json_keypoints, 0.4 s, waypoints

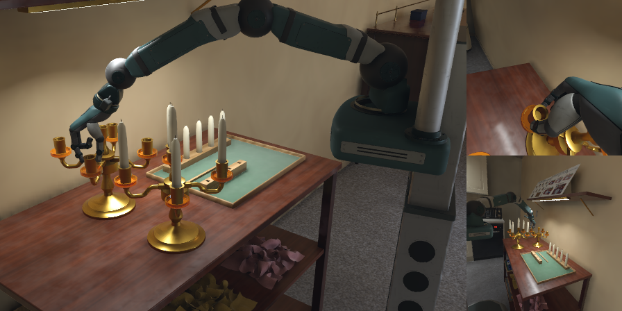R 738 299 974, -15 12 -98, 98 16 -13, 18, tips 15 22 125, 15 68 126, 6 44 74. Base. Camera -34 1277 1503, 33 -86 -40, -93 -36 2
{"arm": {"points": [756.4, 285.0, 1092.0, 719.5, 296.2, 976.8, 757.0, 302.2, 971.7], "thumb": [15.2, 22.3, 124.6], "index": [15.0, 67.7, 126.1], "middle": [6.4, 43.7, 74.2]}, "base": [0.0, 0.0, 0.000]}

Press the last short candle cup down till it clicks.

{"arm": {"points": [756.7, 285.0, 1091.8, 727.9, 297.5, 975.5, 749.3, 300.9, 972.6], "thumb": [16.1, 38.0, 120.8], "index": [16.9, 52.6, 121.8], "middle": [6.4, 43.7, 71.2]}}
